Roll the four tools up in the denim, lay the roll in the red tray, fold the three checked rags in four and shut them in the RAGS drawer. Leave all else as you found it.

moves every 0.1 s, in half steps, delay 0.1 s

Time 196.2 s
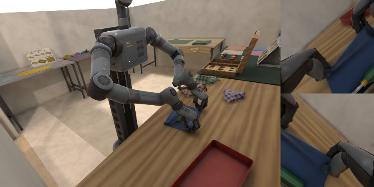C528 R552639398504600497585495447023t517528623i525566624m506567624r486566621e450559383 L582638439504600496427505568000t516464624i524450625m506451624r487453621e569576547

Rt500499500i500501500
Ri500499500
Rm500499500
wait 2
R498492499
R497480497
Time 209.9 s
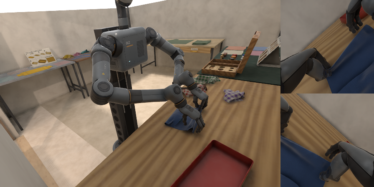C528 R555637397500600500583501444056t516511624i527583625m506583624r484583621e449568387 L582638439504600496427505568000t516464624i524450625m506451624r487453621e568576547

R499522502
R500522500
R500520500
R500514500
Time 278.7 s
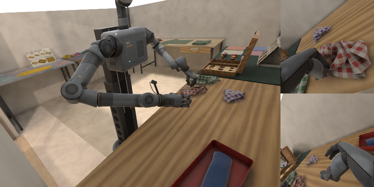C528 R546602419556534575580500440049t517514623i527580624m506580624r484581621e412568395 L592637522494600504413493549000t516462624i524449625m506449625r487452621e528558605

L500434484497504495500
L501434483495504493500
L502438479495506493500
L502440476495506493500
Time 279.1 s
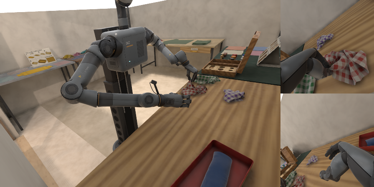C528 R546602419556534575580500440049t517514623i527580624m506580624r484581621e412568395 L592623519498600501415498552000t516462624i524449625m506449625r487452621e529551607

L501440474495506493500
L502442470495506493500
L501448467494506495500e517482499
L503452471494504495500e535436498
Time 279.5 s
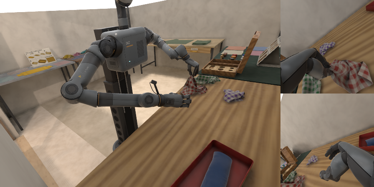C528 R546602419556534575580500440049t517514623i527580624m506580624r484581621e412568395 L593610513503600497417504556000t516462624i524449625m506449625r487452621e530548608

Re501500498 L503452469491504495500e555380491
L499450460491506495500e555368478
L497448453491508495500e543396471
L499448452490508497500e530430470
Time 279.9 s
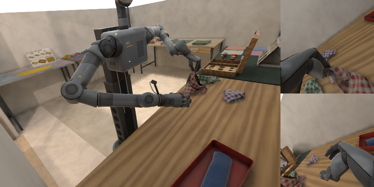C528 R546602419556534575580500440049t517514623i527580624m506580624r484581621e412568395 L593598505507599491420511559000t516462624i524449625m506449625r487452621e540527606

L502450452490506497500e522458480
L505450454490506497500e517478486
L506448455491508495500e515486489
L505448457490508494500e512488489
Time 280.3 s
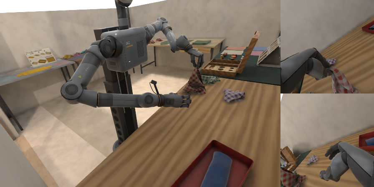C528 R546602419556534575580500440049t517514623i527580624m506580624r484581621e412568395 L593587494509598484423517562000t516462624i524449625m506449625r487452621e545516601

L502448457490506494500e512488489
L502448457491506495500e514492486
L503448456491506495500e517496486
L503452456491506495500e519498487
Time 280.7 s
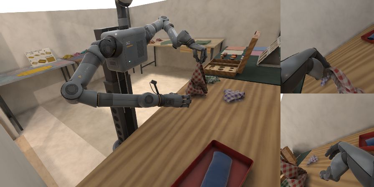C528 R546602419556534575580500440049t517514623i527580624m506580624r484581621e412568395 L594575485511596476428524565000t516462624i524449625m506449625r487452621e549514598

L505452454490506494500e521496481
L506452453490506494500e522488477
L506454453490508497500e521482476
L507454454490508497500
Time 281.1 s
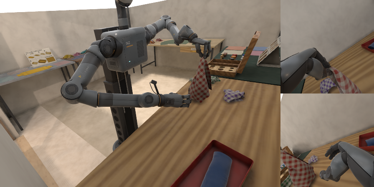C528 R546602419556534575580500440049t517514623i527580624m506580624r484581621e412568395 L595564474514594469432532566000t516461624i524449625m506449625r487452621e553512593

L509454452490506494500
L507454451490506494500
L506460458490506497500
L506470468491504498500
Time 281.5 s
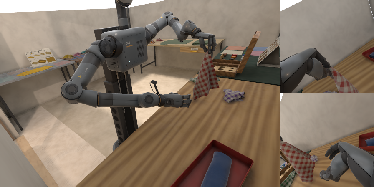C528 R546602419556534575580500440049t517514623i527580624m506580624r484581621e412568395 L597554464515591461436539567000t516461624i524449625m506449625r487452621e557506587

L503482481
L501494493498502499500
hold
hold
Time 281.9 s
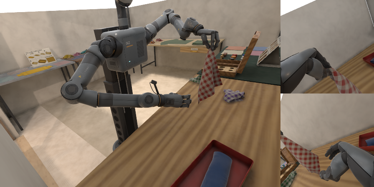C528 R546602419556534575580500440049t517514623i527580624m506580624r484581621e412568395 L598549459515589458438542567000t516461624i524449625m506449625r487452621e558503584

L500502500
hold
hold
hold
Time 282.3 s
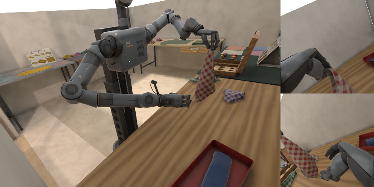C528 R546602419556534575580500440049t517514623i527580624m506580624r484581621e412568395 L598549459515589458439542567000t516461624i524449625m506449625r487452621e558503584

hold
hold
hold
hold
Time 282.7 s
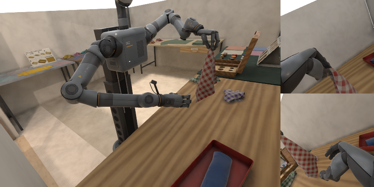C528 R546602419556534575580500440049t517514623i527580624m506580624r484581621e412568395 L598549459515589458439542567000t516461624i524449625m506449625r487452621e558503584

hold
hold
hold
hold
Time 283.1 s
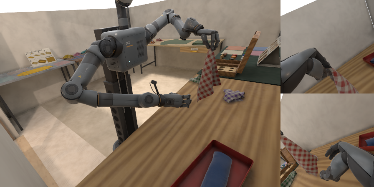C528 R546602419556534575580500440049t517514623i527580624m506580624r484581621e412568395 L598549459515589458439542567000t516461624i524449625m506449625r487452621e558503584

hold
hold
hold
hold
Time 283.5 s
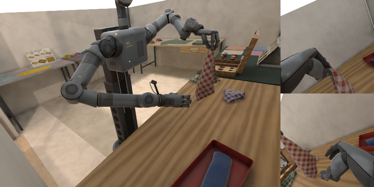C528 R546602419556534575580500440049t517514623i527580624m506580624r484581621e412568395 L598549459515589458439542567000t516461624i524449625m506449625r487452621e558503584

hold
hold
hold
hold
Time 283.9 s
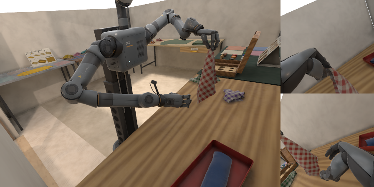C528 R546602419556534575580500440049t517514623i527580624m506580624r484581621e412568395 L598549459515589458439542567000t516461624i524449625m506449625r487452621e558503584

hold
hold
hold
hold
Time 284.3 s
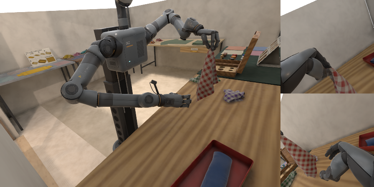C528 R546602419556534575580500440049t517514623i527580624m506580624r484581621e412568395 L598549459515589458439542567000t516461624i524449625m506449625r487452621e558503584

hold
hold
hold
hold
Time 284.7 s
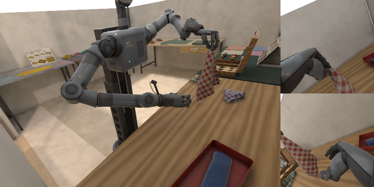C528 R546602419556534575580500440049t517514623i527580624m506580624r484581621e412568395 L598549459515589458439542567000t516461624i524449625m506449625r487452621e558503584

hold
hold
hold
hold
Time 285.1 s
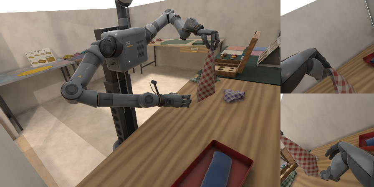C528 R546602419556534575580500440049t517514623i527580624m506580624r484581621e412568395 L598549459515589458439542567000t516461624i524449625m506449625r487452621e558503584

hold
hold
hold
hold
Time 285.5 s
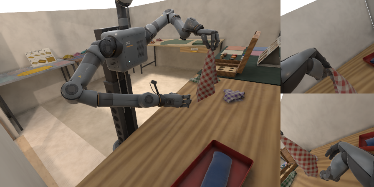C528 R546602419556534575580500440049t517514623i527580624m506580624r484581621e412568395 L598549459515589458439542567000t516461624i524449625m506449625r487452621e558503584

hold
hold
hold
hold
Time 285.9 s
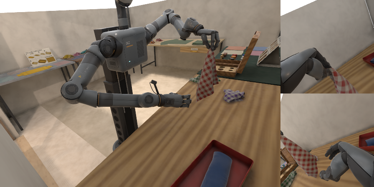C528 R546602419556534575580500440049t517514623i527580624m506580624r484581621e412568395 L598549459515589458439542567000t516461624i524449625m506449625r487452621e558503584

hold
hold
hold
hold
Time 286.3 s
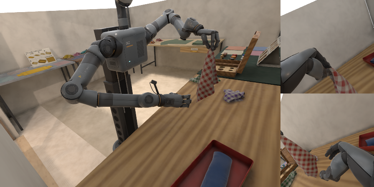C528 R546602419556534575580500440049t517514623i527580624m506580624r484581621e412568395 L598549459515589458439542567000t516461624i524449625m506449625r487452621e558503584

hold
hold
hold
hold
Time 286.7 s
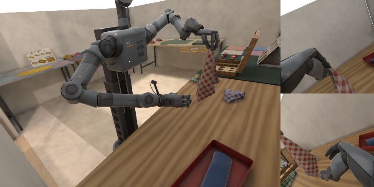C528 R546602419556534575580500440049t517514623i527580624m506580624r484581621e412568395 L598549459515589458439542567000t516461624i524449625m506449625r487452621e558503584

hold
hold
hold
hold
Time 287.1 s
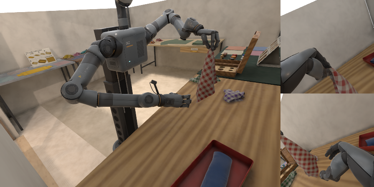C528 R546602419556534575580500440049t517514623i527580624m506580624r484581621e412568395 L598549459515589458439542567000t516461624i524449625m506449625r487452621e558503584

hold
hold
hold
hold
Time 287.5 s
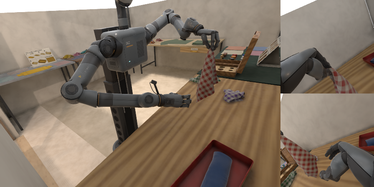C528 R546602419556534575580500440049t517514623i527580624m506580624r484581621e412568395 L598549459515589458439542567000t516461624i524449625m506449625r487452621e558503584

hold
hold
hold
hold
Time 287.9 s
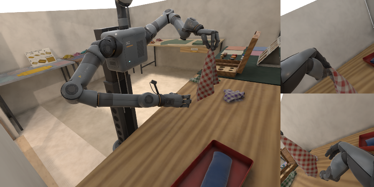C528 R546602419556534575580500440049t517514623i527580624m506580624r484581621e412568395 L598549459515589458439542567000t516461624i524449625m506449625r487452621e558503584

hold
Le497490497
L498502499
Le494482495
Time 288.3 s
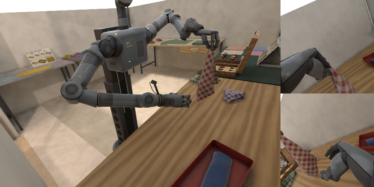C528 R546602419556534575580500440049t517514623i527580624m506580624r484581621e412568395 L598549459515589458439542567000t516461624i524449625m506449625r487452621e558502583

Le494480492
Le492478494
Le492476491
Le489472488
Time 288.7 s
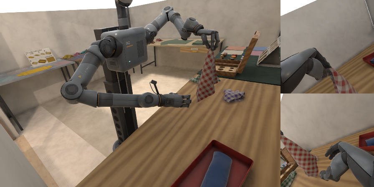C528 R546602419556534575580500440049t517514623i527580624m506580624r484581621e412568395 L598549459516589458439542567000t516461624i524449625m506449625r487452621e557498582

Le488470487
Le486470486
Rt500501500r500497500 L497502500500502500500e489476488
R501504498500496500500t500508500i500496500m500498500 L496502502500508500500e493490499
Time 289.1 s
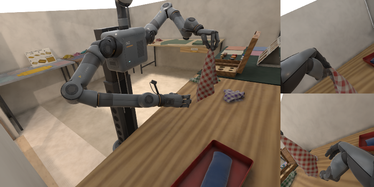C528 R546602419556534575580500440049t517514623i527580624m506580624r484580621e412568395 L598549459516589458439542567000t516461624i524449625m506449625r487452621e554492580

R503504500501492498500t500501500i500499500m500500501 L493502505500516500500e498504509
R506506500503490497500t500508499i500495500m500497500 L492502506500526500500e500516516
R507506498505488497500t500498500i500499500m500498500 L491504508500532500500
R505506497505488497500 L489504509500532500500
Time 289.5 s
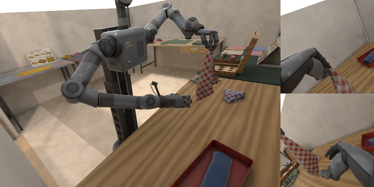C528 R546602419552532579583500445041t517520623i526576625m506578625r485578621e415566392 L596549460509589456449542575000t516461624i524449625m506449625r487452621e553493581

R505506497504486498500i500502500 L488502508500532500500
R505508497504486498500i500501500 L486500507499532502500
R505506497504488498500 L486502507499532502500t505472488
R505506497504488498500e528480482 L489502507500532500500
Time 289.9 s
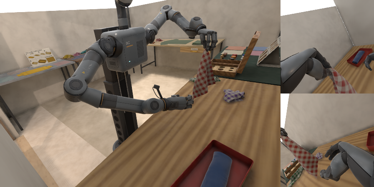C528 R547603418545528585588500453044t517517623i526577625m506577625r485578621e421561387 L593549461498589455468543585000t515461624i524449625m506449625r487452621e554496583

R504506498504488498500 L489502507500530500500
R504506498504488498500 L488502505500530500500m500508496
R506506500504486498500 L486500507502532501500
R506504500504486498500 L486500507502532501500
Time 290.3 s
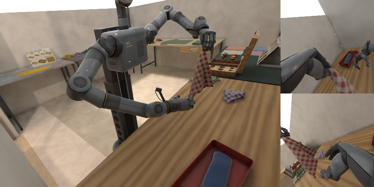C528 R548604418537525589592500462044t517517623i526577625m506577625r485578621e427558384 L590549463488589456489542590000t515461624i524449625m506449625r487452621e555496582

R503504500504488498500 L488502505500532500500
R503506500504488498500 L488502505500532500500
R502506501504488498500 L488502505500532500500
R502504501506488500500 L488502505500532500500
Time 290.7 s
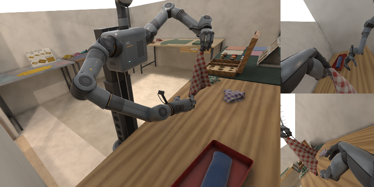C528 R549604418529521593596500471044t517517623i526577625m506577625r485578621e432557383 L587549464478589461511542590000t515461624i524449625m506449625r487452621e557493576

R504504501504488501500 L488502505500532500500
R504504501503488500500 L485502506500532500500
R503504503504488498500 L485502506500532503500e514494465
R503504503504488498500 L488502505502532501500e517502467
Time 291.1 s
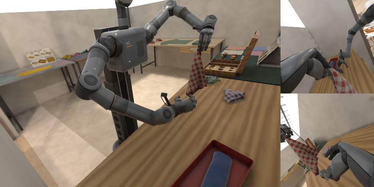C528 R549605418520518596598500479044t517517623i526577625m506577625r485578621e438557382 L583549465469589467532542585000t515461624i524449625m506449625r487452621e559489568

R505506504503488500500 L488502505500532500500e516504469
R506504502503488500500 L486504504500532500500e514504468
R503504503503488500500 L485502503500530500500e514504468
R503504503503488500500 L485502503500530500500e514506468
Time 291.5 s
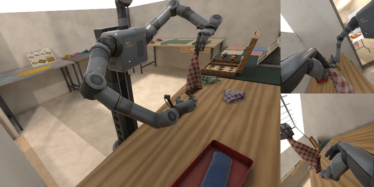C528 R550605419513516598599500487044t517517623i526577625m506577625r485578621e443557382 L581549467463589474549542576000t515461624i524449625m506448625r487452621e563490561

R503504503504488501500 L486502504500532500500e513504463
R505504504504488501500 L486502504500532500500
R505504504503490500500 L485502503500532500500
R505504504503490500500 L485502503502532501500e513514469
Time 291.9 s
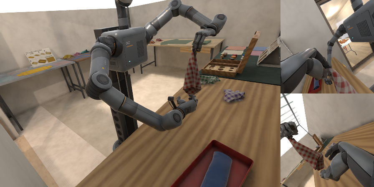C528 R550606420503512599600501497044t517517623i526577625m506577625r485578621e449558382 L577549468458589485568542560000t514461624i524449625m506448625r487452621e565491554

R505502504504488498500 L483500501502532501500e521530481
R505502504503488500500 L485502503500532500500t506473488e523540488
R505502504503490500500 L489502504500526500500e521538491
R503502503503492500500 L492502504500516500500e511524496
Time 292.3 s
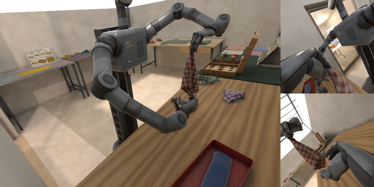C528 R551606420495510599600500505044t517517623i526577625m506577625r485578621e454559383 L573549468455589494579543545000t514461624i524449625m506448625r487452621e569496549

R502504504502494501500 Le504508498
hold
hold
hold
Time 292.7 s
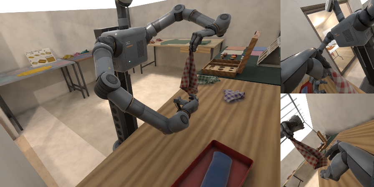C528 R551606421491509599600501509044t517517623i526577625m506577625r485578621e457559384 L572549469455589498582543539000t514461624i524449625m506448625r487452621e571499548

hold
hold
hold
hold
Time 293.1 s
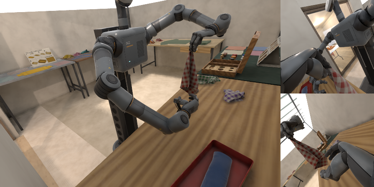C528 R551606421491509599600501509044t517517623i526577625m506577625r485578621e457559384 L572549469455589498582543539000t514461624i524449625m506448625r487452621e571499548

L499502502
hold
hold
hold
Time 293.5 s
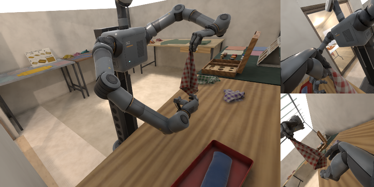C528 R551606421491509599600501509044t517517623i526577625m506577625r485578621e457559384 L572549469455589498582543539000t514461624i524449625m506448625r487452621e571499548

hold
hold
hold
hold
hold
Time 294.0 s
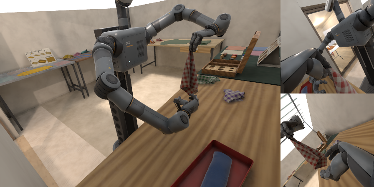C528 R551606421491509599600501509044t517517623i526577625m506577625r485578621e457559384 L572549469455589498582543539000t514461624i524449625m506448625r487452621e571499548

hold
hold
hold
hold
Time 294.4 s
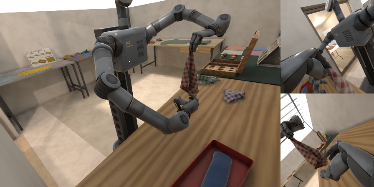C528 R551606421491509599600501509044t517517623i526577625m506577625r485578621e457559384 L572549469455589498582543539000t514461624i524449625m506448625r487452621e571499548

hold
hold
hold
hold
